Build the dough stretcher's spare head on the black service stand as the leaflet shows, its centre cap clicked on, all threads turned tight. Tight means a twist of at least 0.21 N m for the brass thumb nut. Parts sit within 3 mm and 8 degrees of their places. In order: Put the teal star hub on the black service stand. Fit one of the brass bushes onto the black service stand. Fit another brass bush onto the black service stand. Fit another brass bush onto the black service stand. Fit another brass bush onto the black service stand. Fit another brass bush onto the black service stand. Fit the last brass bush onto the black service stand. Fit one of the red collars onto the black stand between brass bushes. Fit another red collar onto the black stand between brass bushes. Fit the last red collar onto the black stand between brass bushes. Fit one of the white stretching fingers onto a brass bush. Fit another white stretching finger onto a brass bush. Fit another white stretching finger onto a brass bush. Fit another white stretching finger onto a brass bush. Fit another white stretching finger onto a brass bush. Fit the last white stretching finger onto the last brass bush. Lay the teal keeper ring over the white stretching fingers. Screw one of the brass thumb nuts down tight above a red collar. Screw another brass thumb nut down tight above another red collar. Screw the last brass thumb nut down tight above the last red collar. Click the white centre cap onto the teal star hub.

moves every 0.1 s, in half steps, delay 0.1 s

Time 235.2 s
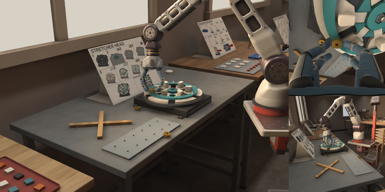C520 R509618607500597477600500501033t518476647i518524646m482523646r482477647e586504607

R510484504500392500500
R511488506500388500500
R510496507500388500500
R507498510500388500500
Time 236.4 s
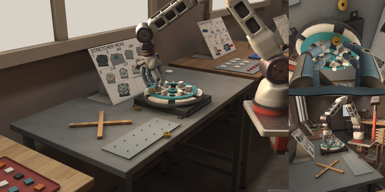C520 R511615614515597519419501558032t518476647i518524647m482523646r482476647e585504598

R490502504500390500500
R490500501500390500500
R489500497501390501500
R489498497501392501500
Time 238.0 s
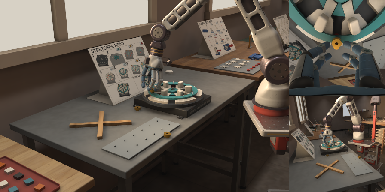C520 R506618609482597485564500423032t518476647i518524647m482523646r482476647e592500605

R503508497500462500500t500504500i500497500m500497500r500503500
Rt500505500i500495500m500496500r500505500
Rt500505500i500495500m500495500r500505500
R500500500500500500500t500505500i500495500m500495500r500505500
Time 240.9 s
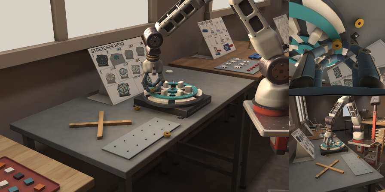C520 R510619615503597524401500512021t518483646i518519646m482505641r482495641e585504597

R510500496500612500500
R509500494500612500500
R507500493499614499500
R506500492497614500500
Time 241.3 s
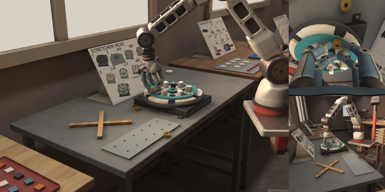C520 R512620613521597514443500582021t518482646i518519646m482505641r482495641e580508599

R504500490499612501500
R502500490500612500500
R499498490500614500500
R496498490500614500500
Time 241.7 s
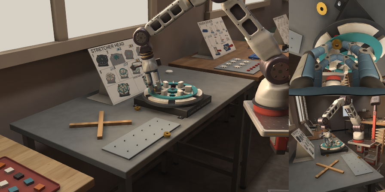C520 R513620610524597495524499597021t518482646i518519646m482505641r482495641e579509604

R494500491499614501500
R493500493499614501500
R492498494497612500500t501526488i499465482m500480489r500521489
R490498496497612500500t501521491i499470487m500486493r500515493
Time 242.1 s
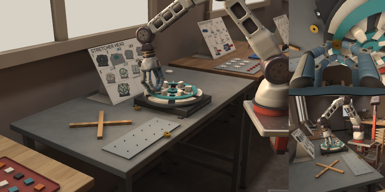C520 R511620608512597479589499546021t518482646i518519646m482505641r482495642e582507607

R490500498500610500500t501518493i499475490m500490496r500511495
R492498500500586500500t500516494i499478492m500493497r500507497
R496500501500554500500t500514495i499481493m500496498r500504498
R499500501500526500500t500512496i499484494m500498499r500502499
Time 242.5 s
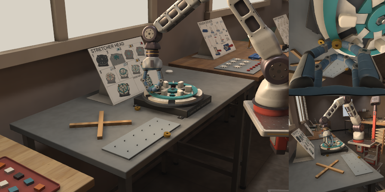C520 R508620607497597476599499485022t518481647i518519647m482506643r482494643e587504607

Rt500511497i499486496m500500499r500501500
R500500500500502500500t500510497i499488496m500501500r500499500
Rt500509497i499489497m500502501r500498501
Rt500507498i499492498
Rt500503499i500497499m500499500r500501500
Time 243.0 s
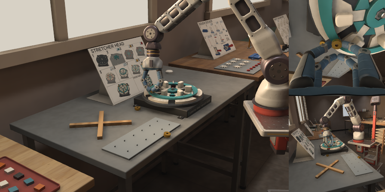C520 R508620607496597477598499481026t518480647i518521647m482508643r482493643e587503607

Rt500499500i500500499m500499499
Ri500501500m500500499r500500499
Rt500499500m500501500r500499500
Ri500501500m500502500r500498500
Rt500498500i500502500m500503500r500497500
Rt500494499i500505499m500509501r500491501
Rt500496500i500504500m500511503r500488503
Rt500499500i500502500m500510503r500489503
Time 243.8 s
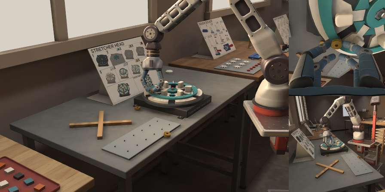C520 R508620607496597477598499481034t518475647i518525647m482516644r482485644e587503607

R500500500500498500500t500501500i500499500m500507502r500492502
R503494500500482500500i500499500m500504501
R504488499500460500500
R507484501500430500500m500502501
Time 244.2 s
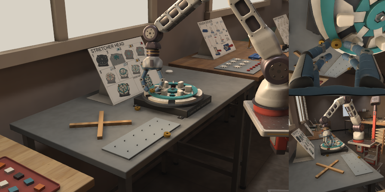C520 R509618607500597476600499496033t518476647i518524647m482523646r482477646e587504607

R508482503501404501500r500499500
R510484504500392500500
R510490504500388500500
R508496509500388500500
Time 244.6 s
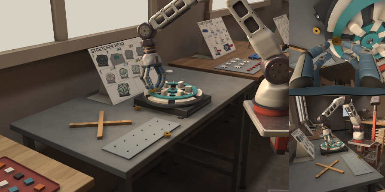C520 R512615608516597483574500567033t518476647i518524647m482524647r482476646e583506606

R507498510500388500500
R504502510500390500500
R503500511500390500500
R500500511500388500500
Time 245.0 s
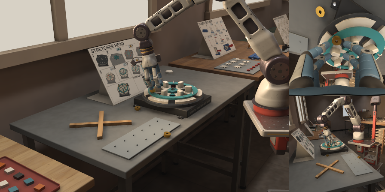C520 R513615611524597500499500600033t518476647i518524647m482524647r482476646e580507602

R497500511501388501500
R494500511501388501500
R493500510501388499500
R490500507501390499500
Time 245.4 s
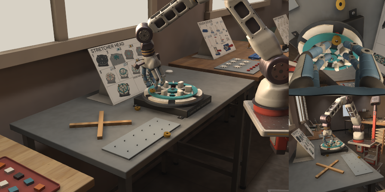C520 R511615614516597518424500565033t518476647i518524647m482524647r482476646e583505599

R490500504501390501500
R489500503500388503500
R489498500500388500500
R489500497500390500500
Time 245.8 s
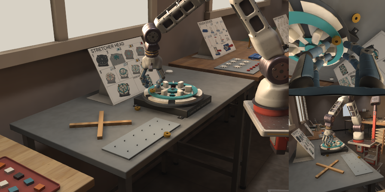C520 R508615615497597524401500486033t518476647i518524647m482524647r482476646e589501597

R490500496500394500500
R492498494501400501500
R493500493501406501500
R494500494500412500500
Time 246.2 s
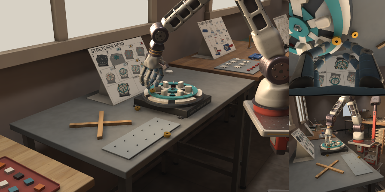C520 R506615613481597515438500421033t518476647i518524647m482524647r482476646e595498599

R496500493500414500500
R497500491500416500500
R499502490500418500500
R500508492500418500500
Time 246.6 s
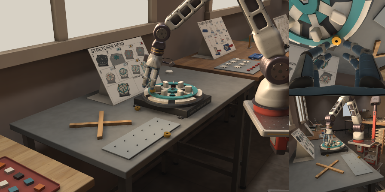C520 R505615611476597501497500400033t518476647i518524647m482524647r482476646e596497601

R501510493500416500500
R503514492500412500500
R504516490501408501500
R504514493501418501500
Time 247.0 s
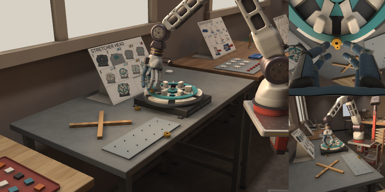C520 R506618608481597486559500419033t518476647i518524647m482524647r482476646e593499604

R504510496500442500500
R503508497500466500500t500505500i500496500m500496500r500503501
R501502499500486500500t500506500i500495500m500494500r500504501
Rt500506500i500495500r500505500
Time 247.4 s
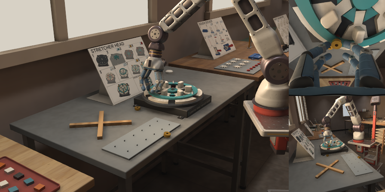C520 R507620608486597481580500440027t518479647i518521647m482521647r482478647e590501606

Rt500501500i500495500m500495500r500506500
Rt500506498i500493498m500493498r500507498
Rt500514494i500482493m500484493r500517493
Rt500519492i500476489m500478489r500522489
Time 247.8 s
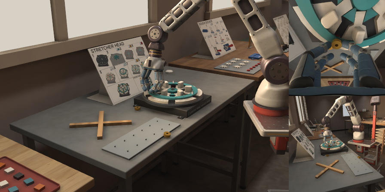C520 R507620608486597481580500440023t518481647i518519647m482511644r482488645e590501606

Rt500516493i500479491m500486493r500514493
Rt500514494i500481492m500494497r500505497
Rt500513495i500482493m500496498r500504498
Ri500483493
R499500501500510500500t500520492i500474488m500487494r500513494
R497500503500528500500t500526487i500465481m500479488r500521488
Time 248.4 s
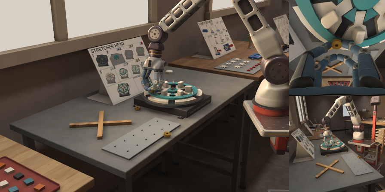C520 R507620608486597481579500439022t518481646i518519646m482506642r482494642e591501606

R497500506500552500500t501527487i500464480m500478487r500522487
R496500507500574500500t501528486i500462479m500477486r500523486
R496500507500584500500
R497500508500584500500
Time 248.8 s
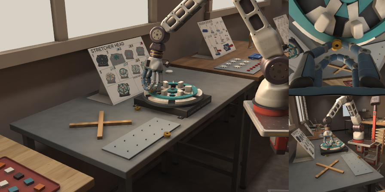C520 R505620609479597489546500411021t518482646i518519646m482505641r482495641e593499603

R500500508500582500500
R500500508499580499500
R503500509499580499500
R504500507500582500500
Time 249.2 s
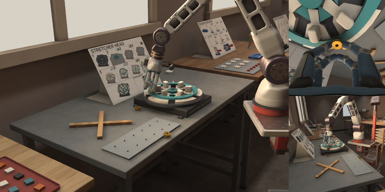C520 R505620611476597502493500400021t519482646i518519646m482505641r482495641e594499601

R504500507500584500500
R506500506500586500500
R507500507500590500500
R508500506499596499500
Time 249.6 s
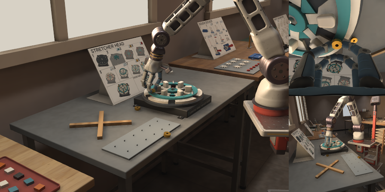C520 R506620614483597517430500429021t519482646i518519646m482505641r482495641e591500598

R510500504499604499500
R510500502500608500500
R511500500500612500500
R511500497500612500500
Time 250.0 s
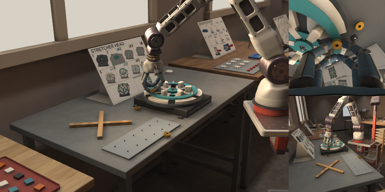C520 R509620615500597524400500499021t519482646i518519646m482505641r482495641e585504597

R510500496499612499500
R510500493499614499500
R507500490500614500500
R504500490500612500500
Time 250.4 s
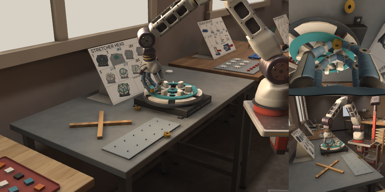C520 R512620614519597517433500575021t519482646i518519646m482505641r482495641e580508599

R503500489499612501500
R500500489499614501500
R497500489497614500500
R496500490499612499500
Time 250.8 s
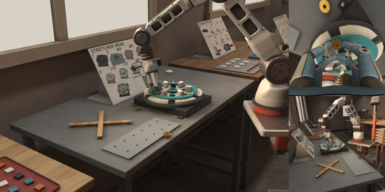C520 R513620611524597498512499599021t519482646i518519646m482505641r482495641e579509604

R493500490500612500500
R492500491499614501500
R490498493499614501500t500526488i501464481m500479488r500521488
R489498497500612500500t500521491i501470486m500485493r500515493
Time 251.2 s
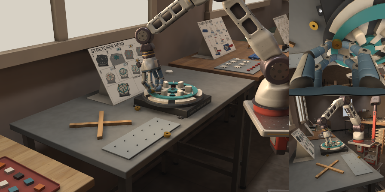C520 R511620608514597481582499557021t519482646i518519646m482505641r482495641e582507607

R489500500500610500500t500518493i501475489m500490495r500511495
R492500500499588501500t500515494i502478491m500493497r500508497
R494500500499556501500t500514495i502481493m500495498r500505498
R496498501500528500500t500512496i502484494m500497499r500503499
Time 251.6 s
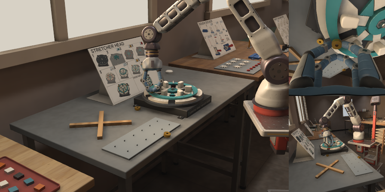C520 R509620607498597476599500489022t518482647i518519646m482505642r482494642e587504607

R499500501500510500500t500511496i502485495m500499499r500502499
Rt500510497i502486496m500499500r500501500
Rt500509497i502487496m500501500r500499500
Rt500508497i502489496
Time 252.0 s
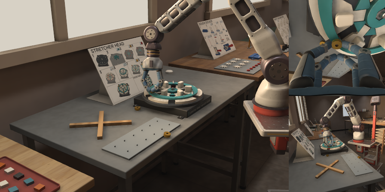C520 R508620607496597477598500481024t518480647i518520647m482507643r482492643e587503607

Rt500503499i501495499
Rt501500500i500499500r500501500
Rt500499500i500501500r500501500
Rm500501500r500499500
Rt500499500i500501500
Rt500498500i500502500m500503500r500497500
Rt500495499i500506499m500508501r500492501
Rt500496499i500505499m500512502r500488502
Rt500499500i500502500m500511503r500489503
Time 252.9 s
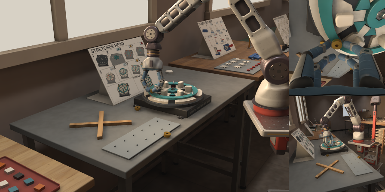C520 R508620607496597477598500481033t518476647i518525646m482513643r482487644e587503607

Ri500499500m500508502r500492502
R503494500500484500500
R504488499500464500500m500503501r500497501
R507484499500434500500i500499500
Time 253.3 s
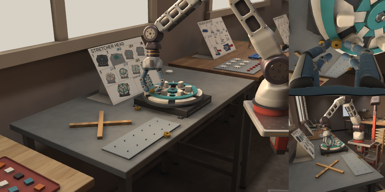C520 R509619607499597476600500494033t518476647i518525646m482523646r482477646e587504607

R510482502500406500500
R510484504500392500500
R511490506500388500500
R510496507500388500500
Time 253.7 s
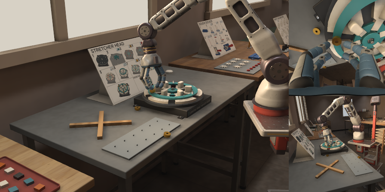C520 R512616608516597482575500566033t518476647i518524646m482524647r482476647e583506606

R507498510500388500500
R503500511501388499500
R503500511503390500500
R500500511501390501500
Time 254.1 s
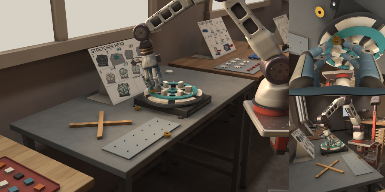C520 R513615611525597500501500600032t518476647i518524646m482524647r482476647e580508602

R497500511500388500500
R494500511500388500500
R493500510500388500500
R490500507500388500500
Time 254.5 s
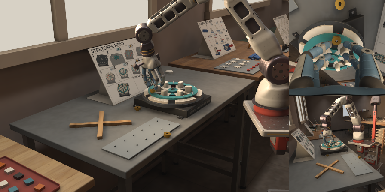C520 R511615614517597518425500567032t518476647i518524646m482524647r482476647e583505599

R490500504501388501500
R489500503501390501500
R489500500500390500500
R490500498500390500500
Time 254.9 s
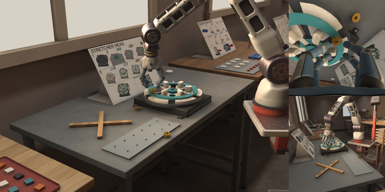C520 R508615615498597524401501488032t518476647i518524646m482524647r482476647e589501597

R490498496501392501500
R492500494501400501500
R493500493500406500500
R493498493500410500500
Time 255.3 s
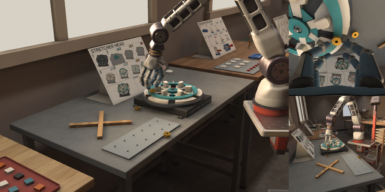C520 R506615614483597517430500428032t518476647i518524646m482524647r482476647e594499598

R496498493500414500500
R499500493500416500500
R497504491500416500500
R500508492500416500500
